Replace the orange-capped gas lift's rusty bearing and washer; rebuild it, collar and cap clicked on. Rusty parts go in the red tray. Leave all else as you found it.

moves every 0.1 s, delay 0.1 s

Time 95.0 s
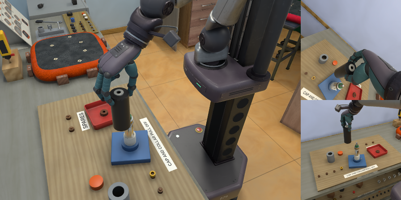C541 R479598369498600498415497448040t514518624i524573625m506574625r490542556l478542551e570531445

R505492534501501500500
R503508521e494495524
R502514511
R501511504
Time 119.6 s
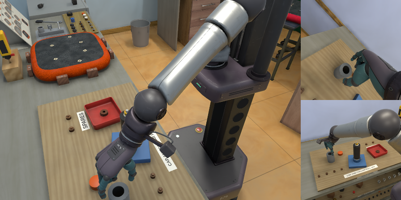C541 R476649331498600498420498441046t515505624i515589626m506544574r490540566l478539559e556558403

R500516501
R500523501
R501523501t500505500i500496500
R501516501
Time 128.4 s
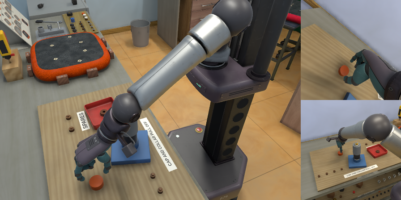C541 R456661347497600499407497463035t515512625i515581626m506544575r490540567l478539560e549565399

hold
R501508500
R501517500
R501524501
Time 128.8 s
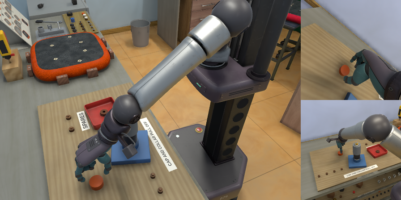C541 R457664347497600499407497463035t515512625i515581626m506544575r490540567l478539560e548566398

R501522501t500505500i500495500
R500516502
R500508501t500505500
Rt500504500i500494500
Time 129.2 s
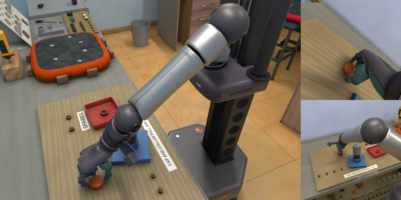C541 R457670347497600499407497463028t515517625i515577626m506544575r490540567l478539560e547569396

Rt500504500i500494500
Rt500504500i500494500
Rt500504500i500493500
Rt500505499i500493499m500500499r500500499
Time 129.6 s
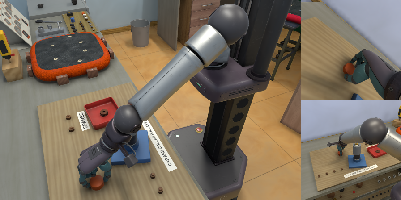C541 R457670347497600499407497463023t515519625i515572626m506544575r490540567l478539560e547569396

Rt501515497i502484496m500500497r500500497l501500498
Rt502525493i503476492
Rt503527493i504476492m500500497r500500497l501500497
Rt503528492i504474491m500500497r500500497l501500497
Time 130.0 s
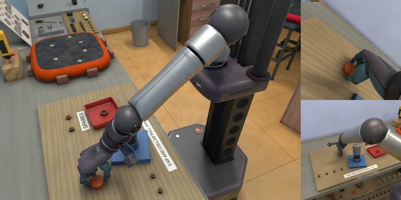C541 R457670347497600499407497463021t515520624i515569626m506544572r490540564l479539558e547569396

Rm500500497r500500497
R501496501i502474491m500500497r500500497l500500498
R501490501m500500497r500500497l500500498
R501478502e508493503
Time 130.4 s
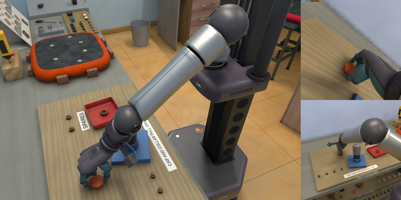C541 R457669347497600499407497463021t514521624i515569626m507544568r490540560l479539555e547569396

R502466504m500500497r500501497l500501498
R504453507500499500500
R508444512500497500500m500500497l500501498
R512439518500496500500
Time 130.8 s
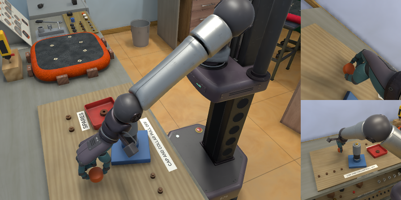C541 R458656349497600499408497462021t515521624i515569625m507544565r491541557l479540552e551562401

R517439525500495500500m500501498r499501499l500501499
R521442530500495499500
R524447535500495500500
R527452539500494500500r500502499l500501499
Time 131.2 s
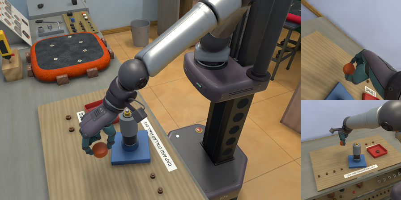C541 R464637357497600498410497457021t515521624i515569625m507545563r490541557l478541552e557547415

R529455542500494500500
R530456543500495499500
R529458542501496499500
R527465538501497499500
